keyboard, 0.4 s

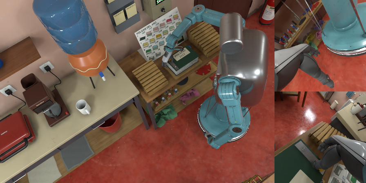R -1 1499 1056, 18 97 14, -76 23 -61, 44, tips 18 18 124, 24 77 125, 6 77 125. L 271 1921 536, 4 99 -13, 31 -14 -94, 96, tips 15 12 123, 21 -106 124, 4 -106 125. Base. Camera 2327, -15 87 48, 99 17 0

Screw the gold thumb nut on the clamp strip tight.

R> d1 r6 w26 k7 q8 j8 z2 thumb -1 -1 0
